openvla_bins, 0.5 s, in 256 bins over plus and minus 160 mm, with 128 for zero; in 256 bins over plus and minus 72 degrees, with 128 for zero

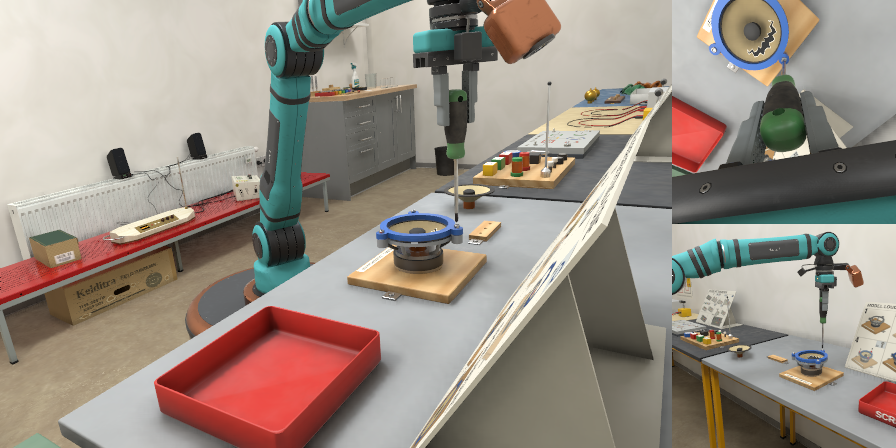R 178 -160 735, 9 95 30, 95 -17 26, 31. Camera 346, -8 -95 -30

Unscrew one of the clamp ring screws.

128 128 129 137 227 159 50
